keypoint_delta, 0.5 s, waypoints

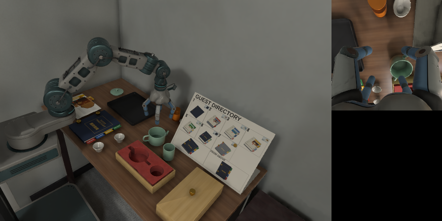R 15 750 997, 0 100 0, -9 0 -100, 107, tips 0 -63 158, 63 0 158, 0 63 157, -63 0 158. Base. Camera 1651, 4 59 81, 100 -7 0

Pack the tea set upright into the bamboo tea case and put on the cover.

R497506419546501493452501510t500500500i501500500m500500500r499500500 B500500500
